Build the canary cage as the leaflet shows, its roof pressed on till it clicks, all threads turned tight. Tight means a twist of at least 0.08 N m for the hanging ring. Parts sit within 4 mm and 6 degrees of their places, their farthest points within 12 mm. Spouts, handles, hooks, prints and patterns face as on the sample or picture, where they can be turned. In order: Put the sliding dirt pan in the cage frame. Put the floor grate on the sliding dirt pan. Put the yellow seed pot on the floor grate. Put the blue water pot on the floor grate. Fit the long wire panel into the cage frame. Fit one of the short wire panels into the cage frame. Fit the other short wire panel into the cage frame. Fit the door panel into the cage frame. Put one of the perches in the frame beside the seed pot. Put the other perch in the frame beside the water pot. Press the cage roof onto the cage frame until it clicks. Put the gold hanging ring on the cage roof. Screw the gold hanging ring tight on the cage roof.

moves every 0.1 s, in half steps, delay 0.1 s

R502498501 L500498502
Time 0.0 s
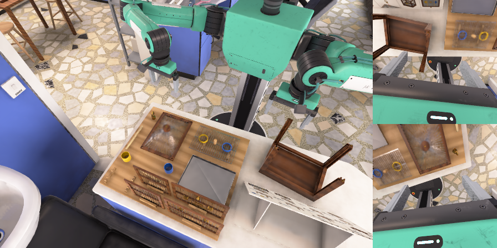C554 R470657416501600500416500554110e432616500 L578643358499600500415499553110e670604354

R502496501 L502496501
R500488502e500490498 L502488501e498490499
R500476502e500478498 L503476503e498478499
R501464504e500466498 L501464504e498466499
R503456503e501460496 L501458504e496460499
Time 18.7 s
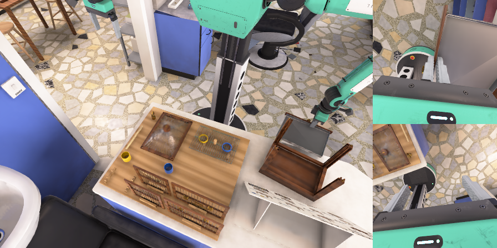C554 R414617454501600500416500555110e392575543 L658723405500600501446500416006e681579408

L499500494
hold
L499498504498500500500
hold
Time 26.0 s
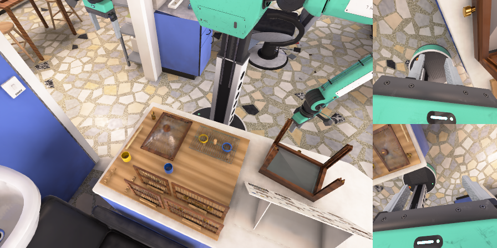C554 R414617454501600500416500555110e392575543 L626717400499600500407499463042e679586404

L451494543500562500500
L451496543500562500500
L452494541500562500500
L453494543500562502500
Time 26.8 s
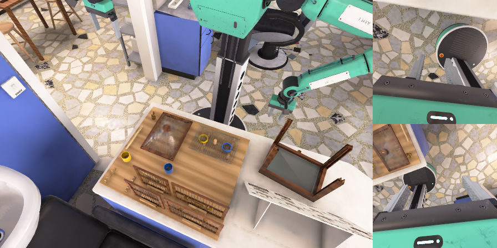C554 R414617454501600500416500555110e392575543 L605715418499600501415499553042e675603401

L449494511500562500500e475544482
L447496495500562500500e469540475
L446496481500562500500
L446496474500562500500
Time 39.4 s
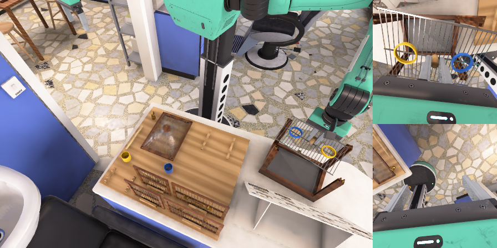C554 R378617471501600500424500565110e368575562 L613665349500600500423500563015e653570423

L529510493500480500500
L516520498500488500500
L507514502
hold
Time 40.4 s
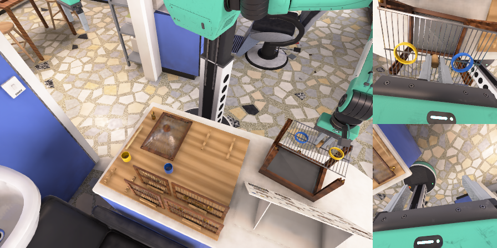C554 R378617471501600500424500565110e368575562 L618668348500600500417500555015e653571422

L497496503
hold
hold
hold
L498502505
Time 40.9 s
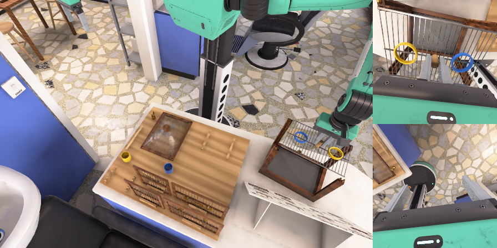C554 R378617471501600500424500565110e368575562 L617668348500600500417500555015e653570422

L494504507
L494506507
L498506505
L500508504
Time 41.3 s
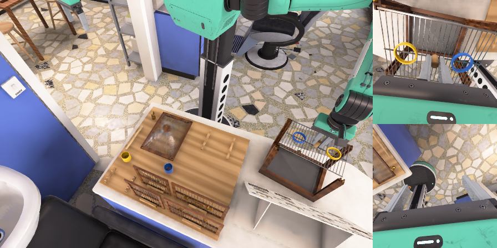C554 R378617471501600500424500565110e368575562 L616670349500600500417500555015e653571422

L500508504
L499508503
L501506502
L501506502
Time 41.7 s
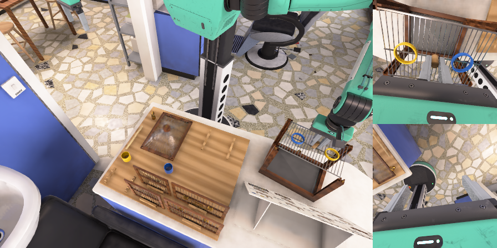C554 R378617471501600500424500565110e368575562 L616672349500600500417500555015e653571421

L501506502
L501506504
hold
L501500502
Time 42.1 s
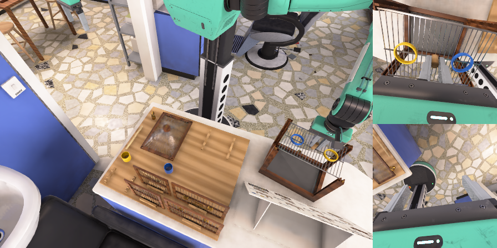C554 R378617471501600500424500565110e368575562 L616674349500600501417500555015e653571420

hold
hold
L499514503e501512497
L500532504e497512486
L499542503e493510477
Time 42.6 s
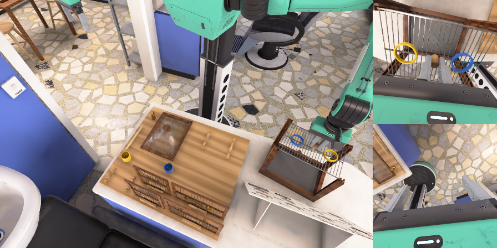C554 R378617471501600500424500565110e368575562 L616677349500600500417500555015e652573419

L501548502499500498500
L501558502
L501568504
L500572504
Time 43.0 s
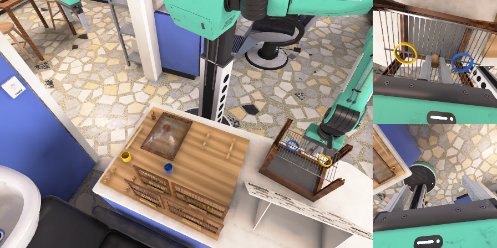C554 R378617471501600500424500565110e368575562 L616688349501600500417501555015e650575411

L501572504
L501572502
L499572503
L500570504
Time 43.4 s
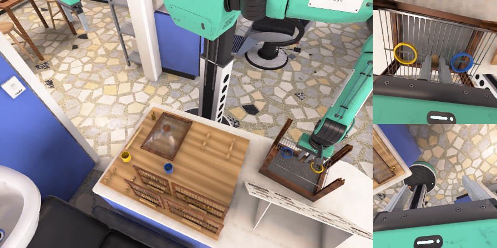C554 R378617471501600500424500565110e368575562 L616705349501600500417501555015e644580400

L501562504
L501544502
L501526502
L500518504
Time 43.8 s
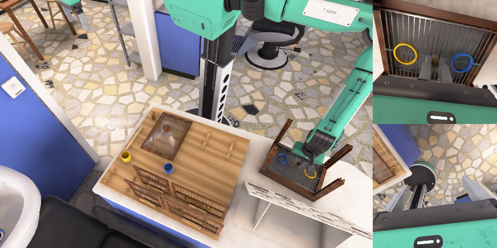C554 R378617471501600500424500565110e368575562 L616717349501600500417501555015e640584393

L501514504
L501506504
hold
hold
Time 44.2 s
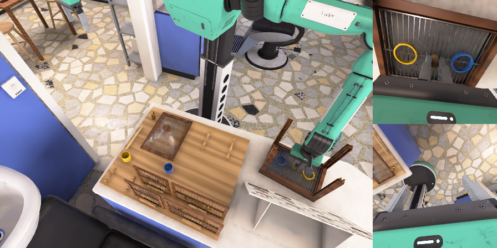C554 R378617471501600500424500565110e368575562 L616720349501600500417501555015e639585391

L499500503500500500521
hold
hold
L501498502
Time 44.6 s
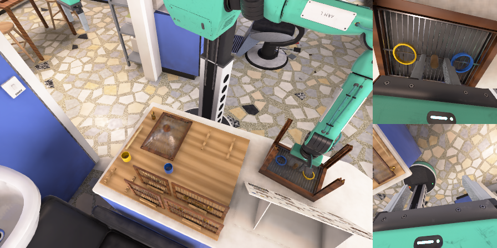C554 R378617471501600500424500565110e368575562 L616720349501600500417501555036e638585391

L501486502
L501464502e521490526
L501436502
L501412502
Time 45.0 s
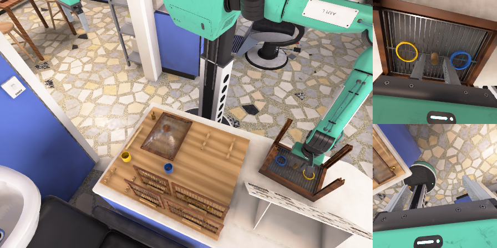C554 R378617471501600500424500565110e368576562 L616713349501600500417501555036e642583397

L501398504
L499390503e533470567
L498388501e528472566
L498388501e526478565
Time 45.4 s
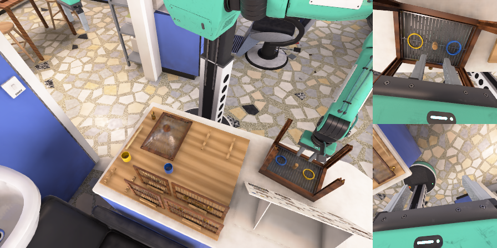C554 R378617471501600500424500565110e368576562 L616687349501600500417501555036e650575412

L486396503500500500528
L463406504500498500500
L436432508
L409464508500498500500
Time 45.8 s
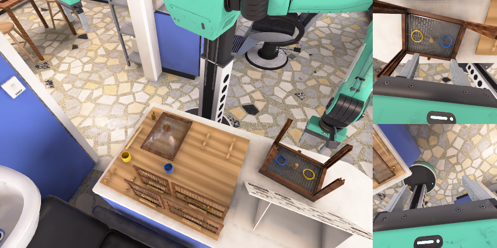C554 R378617471501600500424500565110e368575562 L609671350501600499416501554064e652572419

L394486510
L390496509501498502500e480526445
L390500511501496502500e476530441
L390500511e469532433
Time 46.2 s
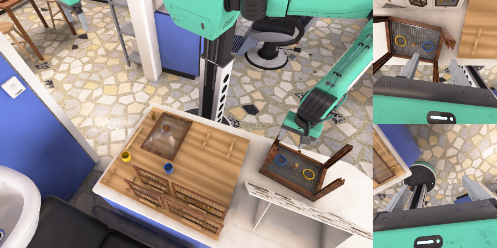C554 R378617471501600500424500565110e368576562 L585669351501600500415501553064e648576408

L391502513500498500500
L390506511500498500500
L392514510498496501500
L395522512
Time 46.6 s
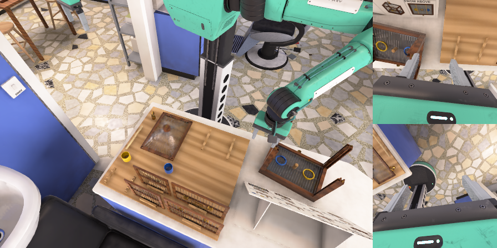C554 R378617471501600500424500565110e368576562 L562671353501600499414501551064e639583392

L395526512501498502500
L395526512501498502500
L397526511
L397528511498498501500e412536430
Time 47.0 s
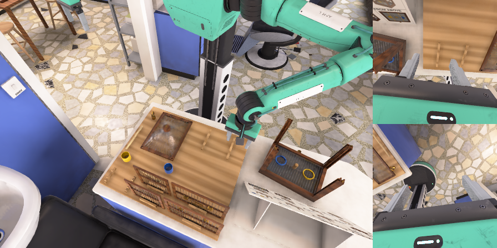C554 R378617471501600500424500565110e368576562 L539677355501600500413501549064e624592376

L395528512498496501500
L394526510
L397528511501498502500
L396528509501498502500
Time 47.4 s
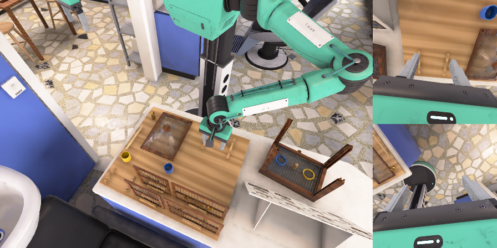C554 R378617471501600500424500565110e368575562 L516684356500600499412501547064e604600363

L397528511
L397528511498498501500
L397526511498496501500e395532475
L397526511e394530482
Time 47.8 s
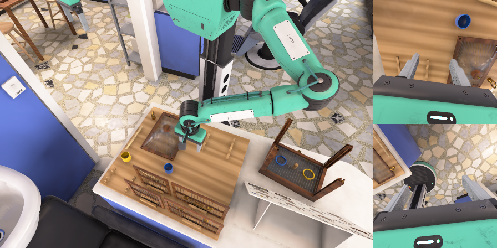C554 R378617471501600500424500565110e368576562 L493690358500600499411501546064e582609357

L396526509499498503500e397530489
L396528509499498503500e393532497
L396528509498496501500e389532503
L397526511e390530509
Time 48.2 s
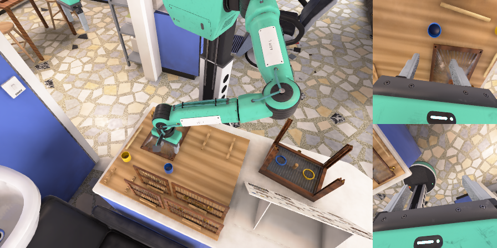C554 R378617471501600500424500565110e368575563 L470697360500600499410501544064e559615356

L397526511499498503500e394528516
L398526508499498503500e395526522
L398528508e393526529
L398528508499498503500e392526536
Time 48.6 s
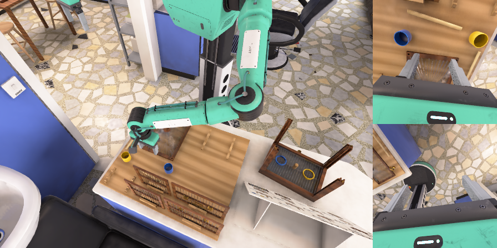C554 R378617471501600500424500565110e368576563 L447703362500600499409500542064e536621360

L399528510499496503500e395522544
L402526509
L417522507
L438516505498498501500
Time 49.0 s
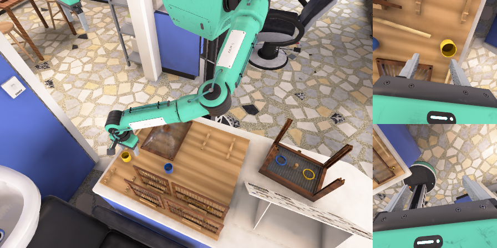C554 R378617471501600500424500565110e368575563 L426709364499600499409500541064e515625370

L465510503
L487502501
L502498499501500502500
hold
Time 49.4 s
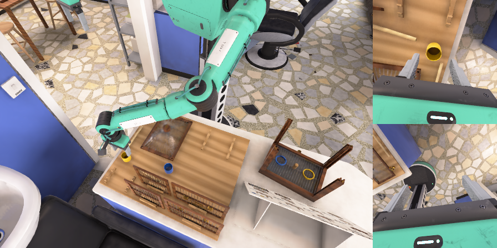C554 R378617471501600500424500565110e368575563 L421710364499600498408500540064e509626374

hold
hold
hold
L506498498
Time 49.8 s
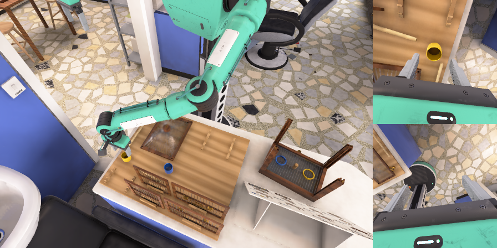C554 R378617471501600500424501565110e368575563 L420710364499600498408500540064e510626374

hold
hold
hold
hold
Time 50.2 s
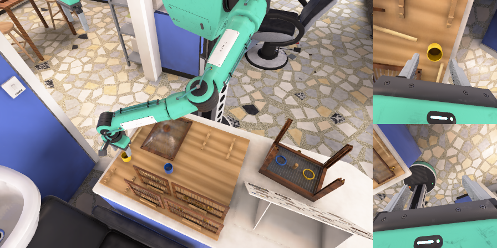C554 R378617471501600500424501565110e368575563 L421710364499600498408500540064e510626374

L503518503
L504538505502500499500
L504550505
L503548503
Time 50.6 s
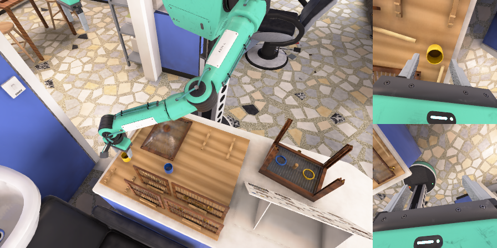C554 R378617471501600500424501565110e368575563 L421719364500600499408500540064e508630377

L503538501500502500500
L504526500
L503512501
hold
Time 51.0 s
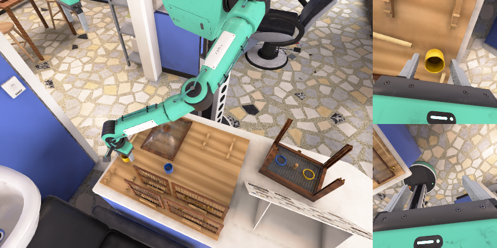C554 R378617471501600500424501565110e368575563 L421724364500600500409500541064e506633380

hold
L504498500500500500471
hold
hold
hold
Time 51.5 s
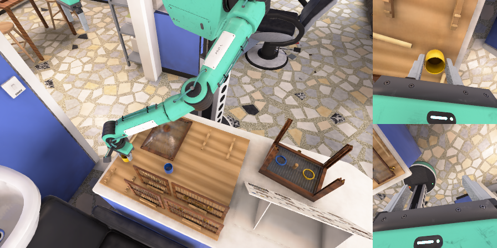C554 R378617471501600500424501565110e368575563 L421724364500600500409500541038e506633380

hold
hold
L506478500500500500496e503484490
L514458499
L541450495501498502500
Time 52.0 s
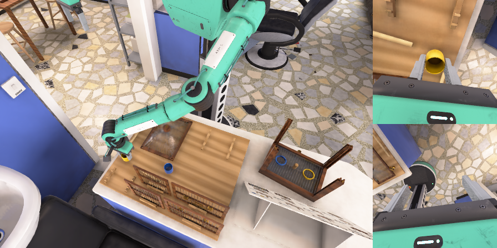C554 R378617471501600500424501565110e368575563 L422720364500600499409500541038e508630377

L572456493
L594458488501496502500
L605460488e603476446
L608462490503498501500e602474453
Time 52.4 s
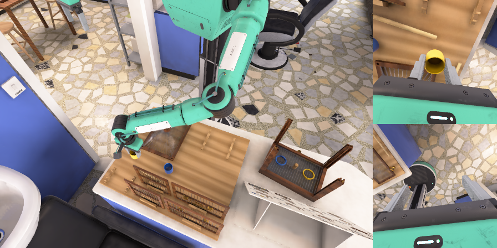C554 R378617471501600500424501565110e368575563 L440711362498600499408499539038e529626365

L608462490503496501500
L607464488
L607464488502496499500
L608464489
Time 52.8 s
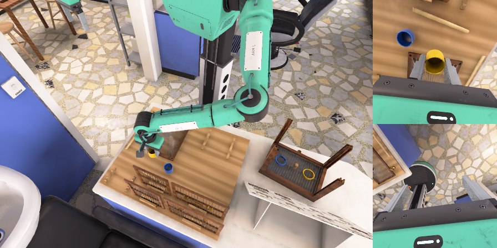C554 R378617471501600500424501565110e368576563 L462703360497600500407498536038e552620358

L608464489501498502500e603466489
L605464488501496502500e601464494
L605462488e600464501
L605462488503498501500
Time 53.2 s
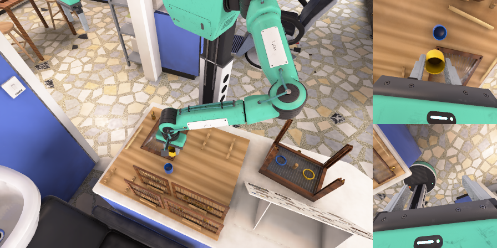C554 R378617471501600500424501565110e368576563 L487695357496600500406496534038e576613357

L605462488501496502500
L605466488
L603464489500498500500
L603462489503496501500
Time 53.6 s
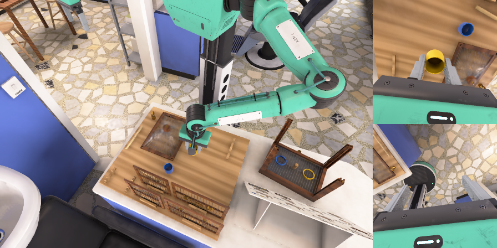C554 R378617471501600500424501565110e368576563 L507688354495600500405495532038e598605362

L603464489
L605464488501498502500
L604464491501496502500
L604464491
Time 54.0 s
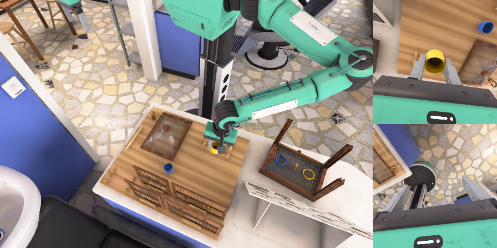C554 R378617471501600500424500565110e368576562 L529680352493600501405493530038e619595372

L603464489500496500500
L603462489
L603462489501498502500
L603464489501496502500
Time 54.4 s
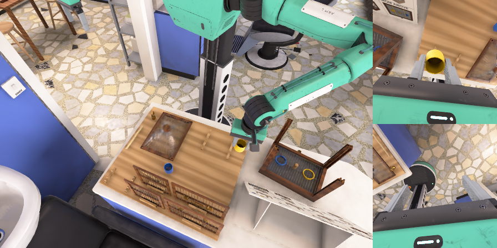C554 R378617471501600500424500565110e368575562 L552673349493600501404492528038e635585386

L603466489501496502500e553468569
L605470488
L605476488501496502500
L608486490
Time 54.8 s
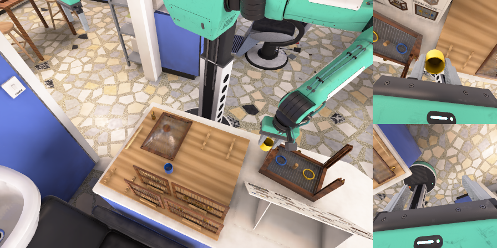C554 R378617471501600500424500565110e368575562 L574667346491600502404491525038e645578402

L610492489500496500500
L608496490
L608496490501496502500e518488546
L610496489e518494545
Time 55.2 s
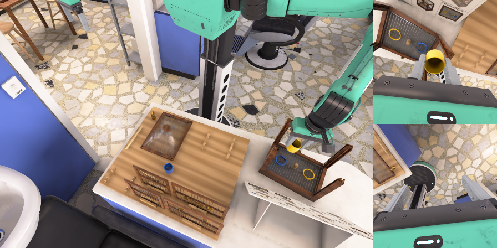C554 R378617471501600500424500565110e368576562 L598666344490599502403490523038e650573414

L610498489501496502500
L608502490
L604512491498498501500
L585538492498498501500
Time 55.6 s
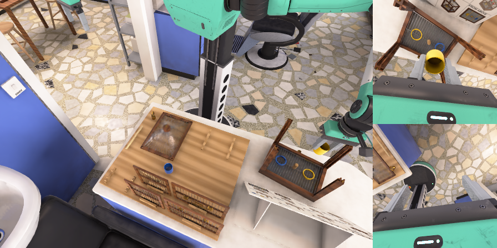C554 R378617471501600500424500565110e368575562 L621667341488599502403488521038e653572420

L562566495
L533590497500498500500
L511602500e485532452
L501606502e481534447
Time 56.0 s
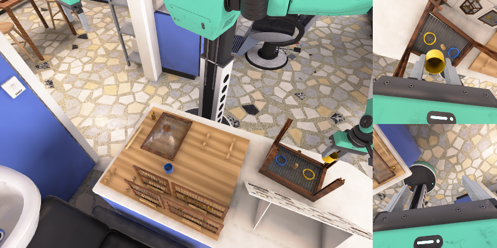C554 R378617471501600500424500565110e368575562 L630688340488599502403487520038e651577414

L499606503e475530441
L500604504
L500596504
L501574504
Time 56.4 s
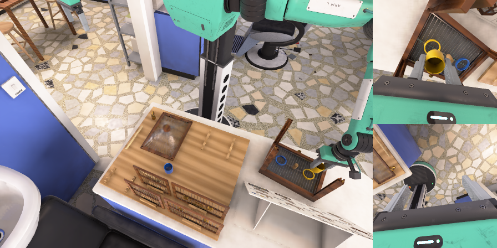C554 R378617471501600500424500565110e368576562 L630708340488599502403488520038e644584400

L501552504e470514452
L501526504
hold
hold
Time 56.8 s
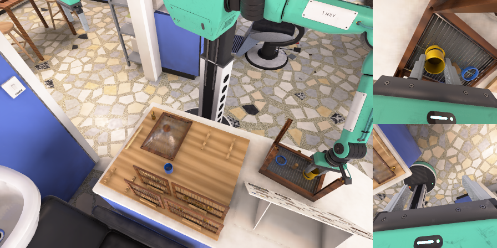C554 R378617471501600500424500565110e368576562 L630716340488599502403488520038e640586394

hold
hold
L499498503
L497498503
L495498504
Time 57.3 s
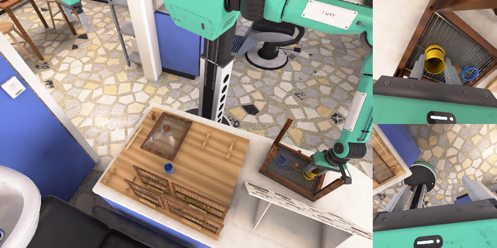C554 R378617471501600500424500565110e368576562 L630716340488599502403488520038e640585394

hold
hold
L499498503
hold
L499500503
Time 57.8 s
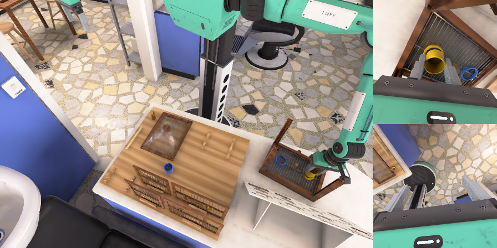C554 R378617471501600500424500565110e368576562 L629716340488599502403488520038e640585394

L500504500
L500506500
L500506500
L503506501
